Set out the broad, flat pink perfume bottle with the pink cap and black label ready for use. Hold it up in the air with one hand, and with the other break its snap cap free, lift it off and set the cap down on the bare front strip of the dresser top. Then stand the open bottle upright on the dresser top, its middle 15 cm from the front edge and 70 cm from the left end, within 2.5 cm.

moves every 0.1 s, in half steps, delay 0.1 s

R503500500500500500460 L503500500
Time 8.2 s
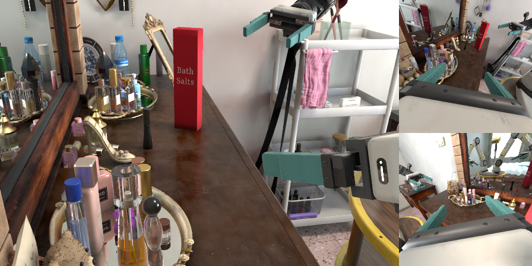C523 R540535478436525427423489563110e614463466 L532546343461540583591503541110e615460318

R495502493501500499460
R484504485503502497460
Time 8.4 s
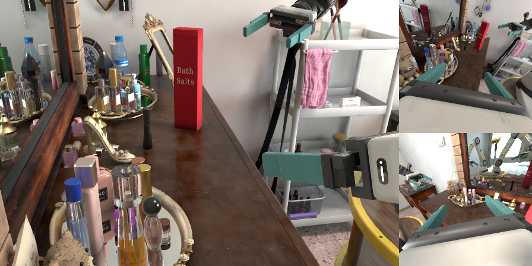C523 R540535478436526427423490563110e614463466 L532546343461540583591503541110e615460318

R466510469507504493500
R447518454509504487460
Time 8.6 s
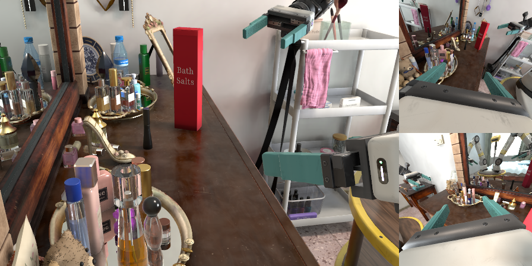C523 R536536475436529429424490564074e613462463 L532546343461540583591503541110e615460318

R433524440511504485476
R424526435512506484500
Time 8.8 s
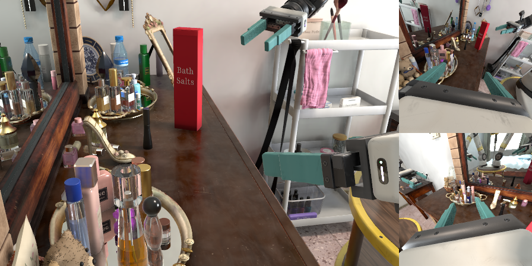C523 R529539469437535431424492565050e611460460 L532546343461540583591503541110e615460318

R421528432513508483500
R420528434513508483500
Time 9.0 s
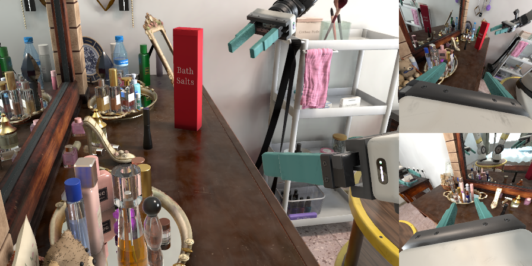C523 R520542461438543434425494566050e610459456 L532546343461540583591503541110e615460318

R421528432513508483500
R421526432516508482500
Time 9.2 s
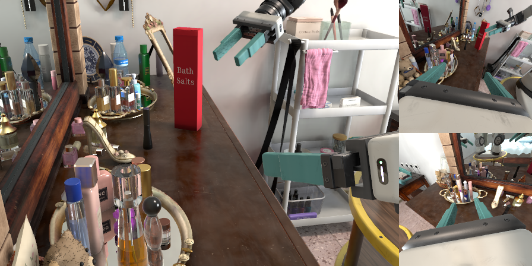C523 R511546454440550438427496568050e608459454 L532546343461540583591503541110e616460318

R420526434516508482500
R420526434513508483500
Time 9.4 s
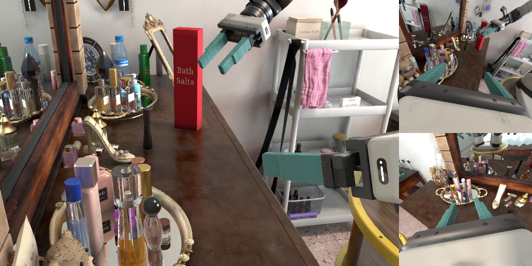C523 R502549446442557442428496569050e606459453 L532546343461540583591503541110e616460318

R420526434513508483500
R420528434513508483500
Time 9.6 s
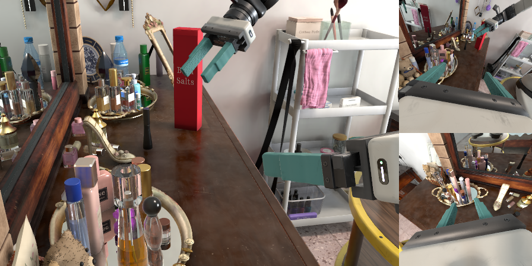C523 R493552439445564447430498571050e602460454 L532546343461540583591503541110e616460318

R420530434515506484500e439524525
R421532435515506484500
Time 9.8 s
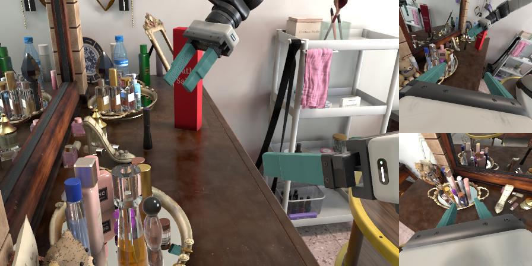C523 R484555432448570451431499572050e595462457 L532546343461540583591503541110e616460318

R423536436514508485500
R425546436511508485500
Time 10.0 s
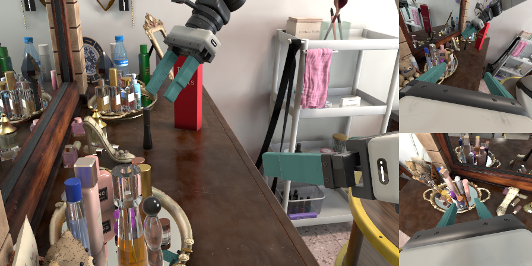C523 R478558426451574455432499573050e591464457 L532546343461540583591503541110e616460318

R433554443509506487500
R443562453510504490500
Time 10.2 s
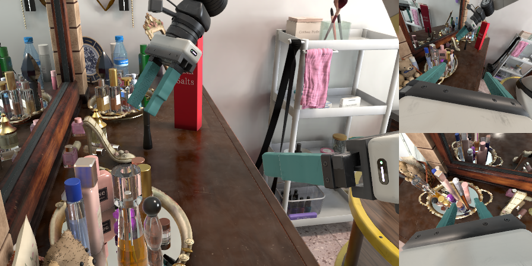C523 R468565418455579460434501575050e576469454 L532546343461540583591503541110e616460318

R460556466
R478542482504502498500
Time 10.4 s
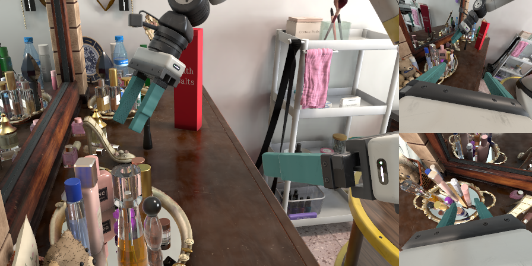C523 R463571414456581462435500576050e569473452 L532546343461540583591503541110e616460318

R494524495
R499510499
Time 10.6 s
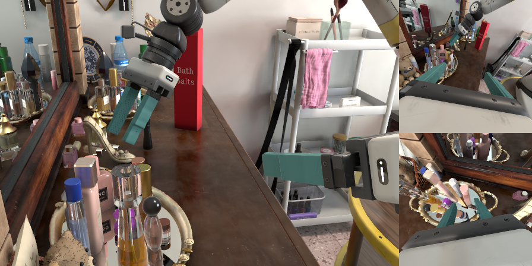C523 R462574413456582463435500576050e567474451 L532546343461540583591503541110e616460318

hold
hold
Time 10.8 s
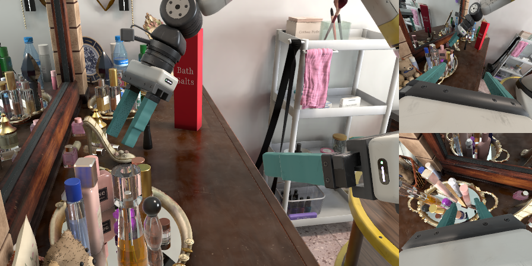C523 R461575413456582463435500576050e567474451 L532546343461540583591503541110e616460318

hold
hold
R504498501
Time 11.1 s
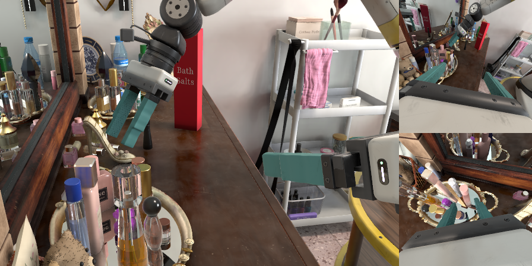C523 R461575413456582463435500576050e567474451 L532546343461540583591503541110e616460318

R506498503
hold
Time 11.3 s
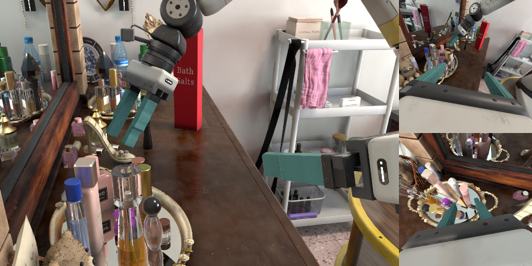C523 R462574413456582463435500576050e567474451 L532546343461540583591503541110e616460318

hold
R501500499
R497508497
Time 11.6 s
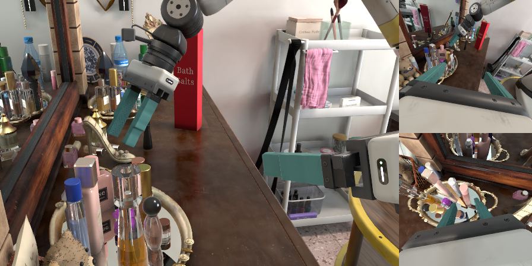C523 R462574413456582463435500576050e567474451 L532546343461540583591503541110e616460318

R493522493
R481542485499498499500
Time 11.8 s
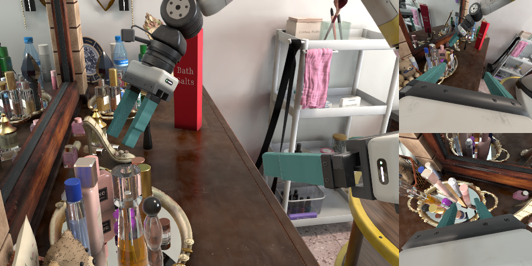C523 R461576413456582463435500576050e565475451 L532546343461540583591503541110e616460318

R474558478
R469568474
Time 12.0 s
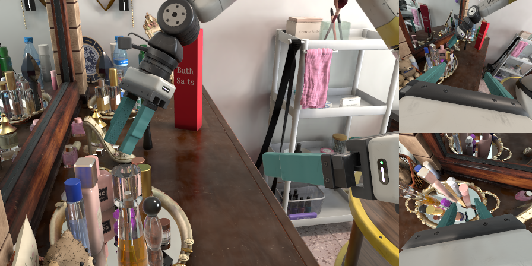C523 R459581411457582462434501576050e560479451 L532546343461540583591503541110e616460318

R466566472
R472558474
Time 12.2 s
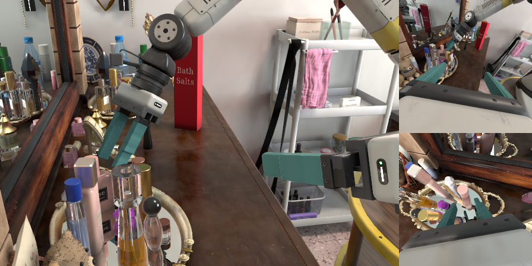C523 R455589408457582462434501575050e554484450 L532546343461540583591503541110e616460318

R478544477
R485532486
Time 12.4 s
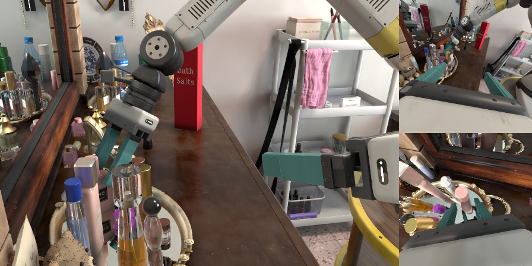C523 R452595405457582462434501575050e550488448 L532546343461540583591503541110e616460318

R490520490
R496510496e489516503
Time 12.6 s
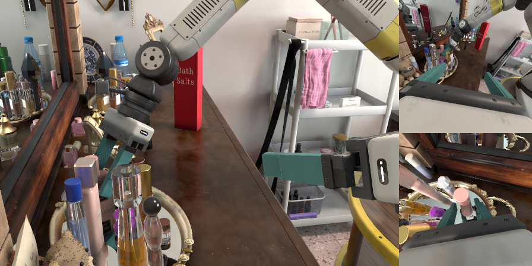C523 R450597404457582462434501575050e548489448 L532546343461540583591503541110e616460318

hold
R501500501
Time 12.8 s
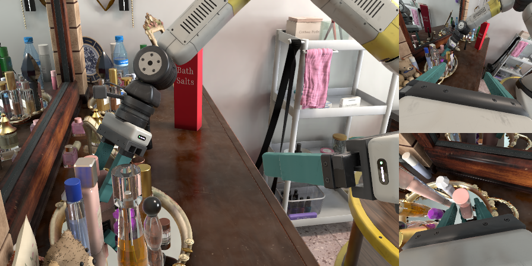C523 R449599403457582462434501575050e547491449 L532546343461540583591503541110e616460318

R504500498500500500460
R503500500500500500460
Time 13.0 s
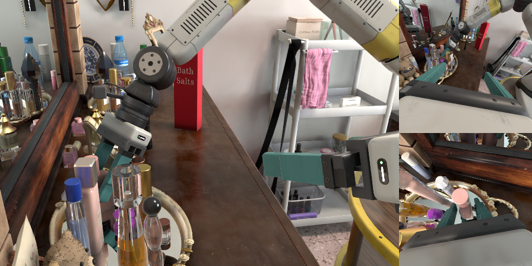C523 R449599403457582462434501576050e547491449 L532546343461540583591503541110e616460318

R501498501500500500460
hold
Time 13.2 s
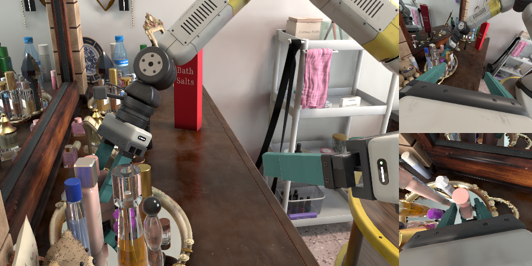C523 R450599403457582462434501576045e547491449 L532546343461540583591503541110e616460318

R501498499500500500466
hold
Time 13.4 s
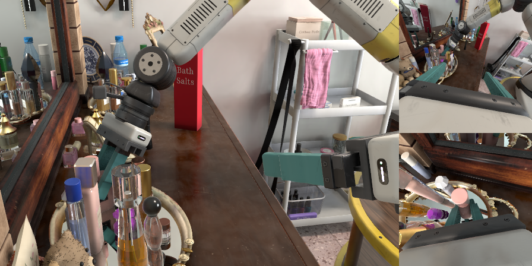C523 R450599403457582462434501576025e547491448 L532546343461540583591503541110e616460318

R503496500 L501498501500500500460
R503486503 L496498513497502500460
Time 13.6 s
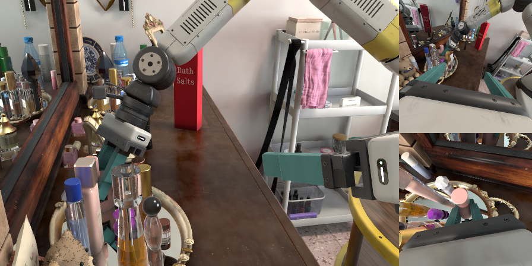C523 R449599403457582462434501576025e547491448 L532546343461540583591503541110e616460318

R503470503 L491498530494506500460
R504444501 L482498554492512500500
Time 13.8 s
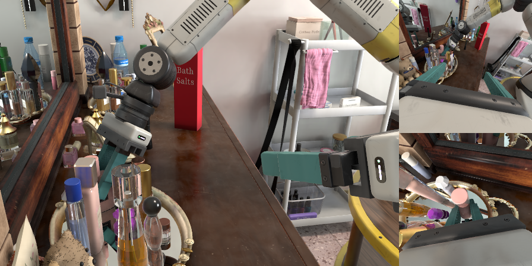C523 R450598403457582462434501576025e548490448 L532546344462541583591503541110e616460319

R506420505500500503500 L473498576487516499460
R515408516499498501500 L467496592486520498469
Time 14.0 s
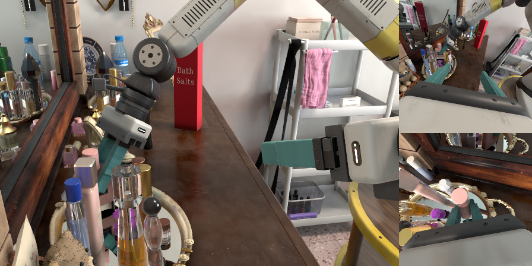C523 R450591403457582462434501575025e552485447 L529546351467544583594504535066e614460321

R525408529500494500500 L464496598484522499500
R540426548500488500500 L463496599484522499500
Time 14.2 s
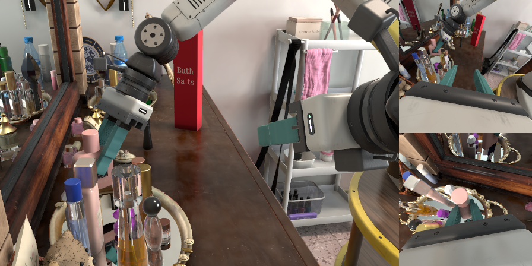C523 R451583405457582462434500575025e555482447 L526546359472548583596505529045e612460322

R552446565500484500500 L463496599483520498500
R561470576500482500500 L464494600483520498500
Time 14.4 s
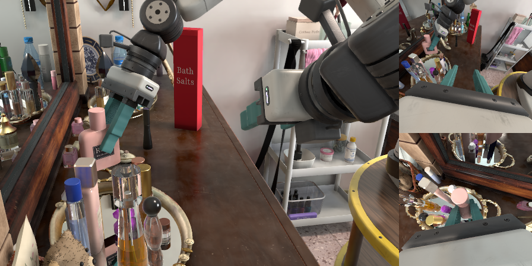C523 R455575409459582461431500572025e560478450 L521546370480553582598506520045e608460324

R568488577500480500500 L464496600484520499500
R576496571497480500500e546492553 L463496599484520499500
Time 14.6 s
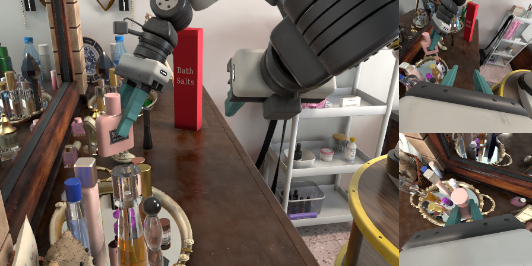C523 R463571420462582457425500567025e569475457 L516545384489560579599505510045e600462329

R586494563499480499500e550490546 L461496598484522499500
R593492556500480500500 L463496596483522501500
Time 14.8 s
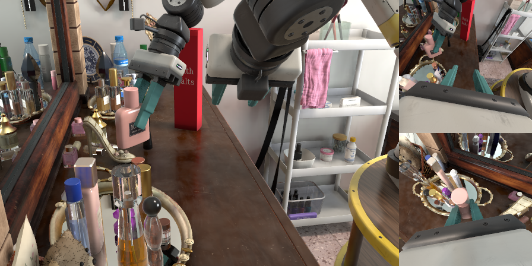C523 R471571427465582454421500561025e575473462 L511545395496565576600505501045e592465333

R595492544500480500500 L463496596483520501500
R593490535500480500500 L463494596484520499500
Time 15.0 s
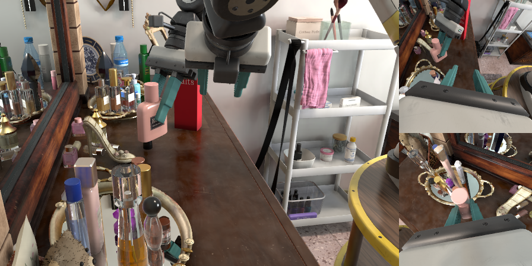C523 R478570432467582453418500557025e578472464 L508545403501569573600505494045e589466335

R583490525500482500500 L463494593484520499500
R561494516499488499500 L465496588484520499500
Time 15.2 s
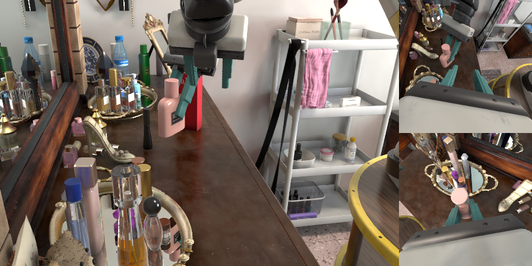C523 R490569437471582450413499549025e587468464 L503544416508574567599503484045e577473346

R541496508499492499500 L470496579487518499500
R521496503 L478496559492512500500
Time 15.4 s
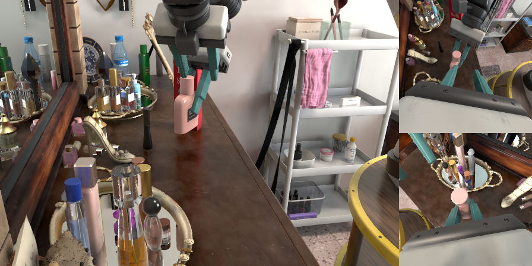C523 R495569438473582449411500547025e589467463 L500544423513577562598502478045e573476350

R508496500 L487496534496508502500
L495496514
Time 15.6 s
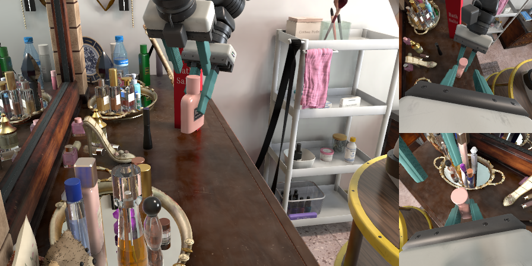C523 R497569439474582448411500545025e590467463 L496543431517580558596500472045e566482359

L500498503500500500500
hold
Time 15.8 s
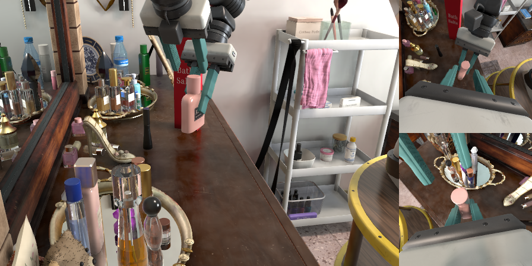C523 R497569439475582448411500545025e590467463 L496543433517580557596500471045e566483359

hold
hold
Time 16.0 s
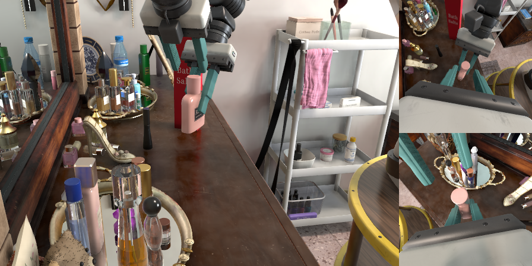C523 R497569439475582448411501545025e590467463 L496543433517580557596500472045e566483359

hold
R503498497
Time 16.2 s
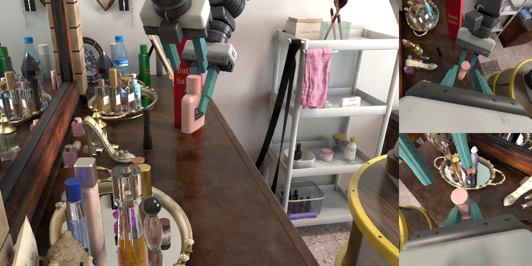C523 R497569439474582448411501545025e590467463 L496543433517580558596500472045e566483359

R503496494 L504498496
hold
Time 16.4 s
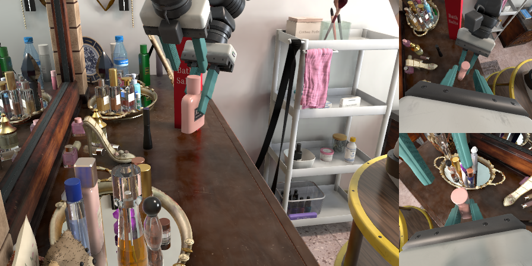C523 R497569438475582448411501545025e590467463 L496543433517580558596500472045e566483359

hold
hold
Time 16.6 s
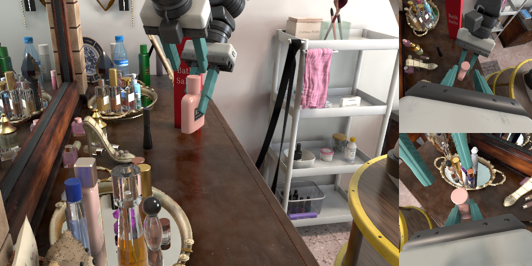C523 R497569438475582448411500545025e590467463 L496543432517580558596500472045e566483359

L506510505
L509524514
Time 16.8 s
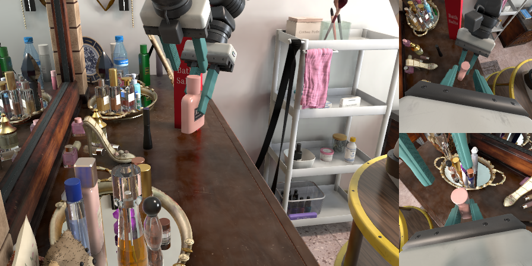C523 R497569438475582448411500545025e590467463 L496544433517580558596500472045e566483359

L511536524
L511542526500502500500
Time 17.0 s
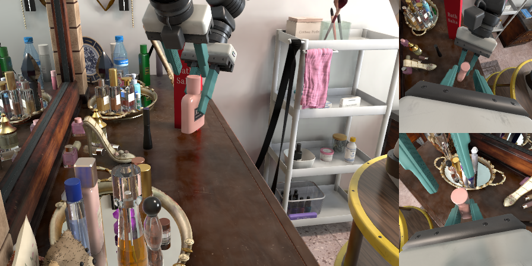C523 R497569438475582448411500545025e590467463 L497548435517580558596500472045e566483360

L511538524
L509526517500500500500
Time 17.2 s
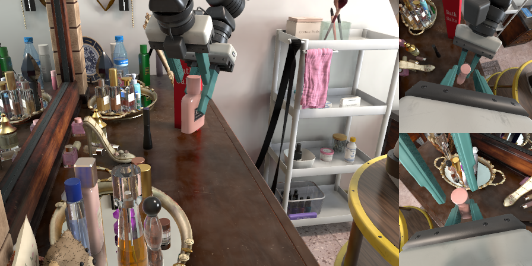C523 R497569438475582448411501545025e590467463 L498552438518580557596500471045e565484361

L506510508
hold
